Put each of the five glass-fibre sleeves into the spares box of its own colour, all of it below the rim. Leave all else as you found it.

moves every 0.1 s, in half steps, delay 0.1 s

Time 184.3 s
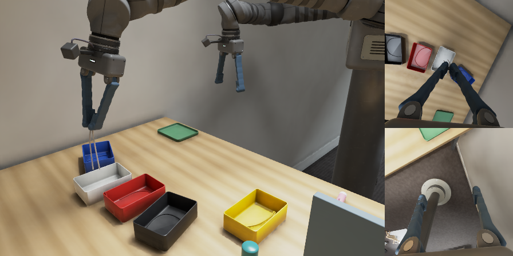C523 R534577518500600500454500589124e586517584 L442568406475596487419487558004e530489453

L499530497
L494556493502500501500
L478568480
L463566470
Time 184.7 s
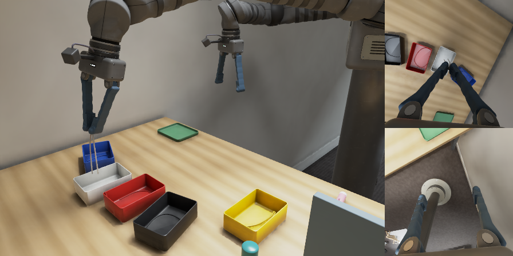C523 R534577518500600500454500589124e586517584 L441573406476596488419487558004e529494451

L460562466
L467564474
L489574491
L506584507
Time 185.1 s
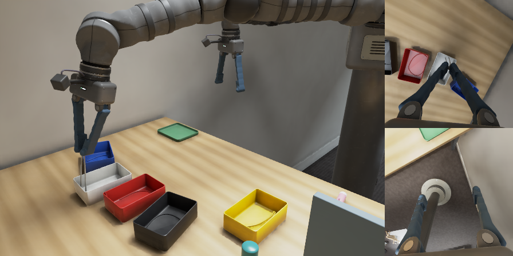C523 R534577518500600500454500589124e586517584 L436584401476596488419487557004e529509437

L525588523e497516550
L537586532e497500572
L547578538
L551566540
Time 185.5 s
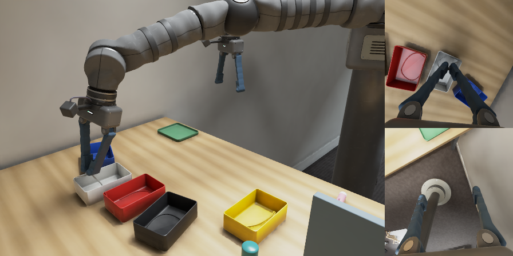C523 R534577518500600500454500589124e586517584 L439597403475596488419486558004e528511443

L546550536
L536532528498500499516
L523516518
hold
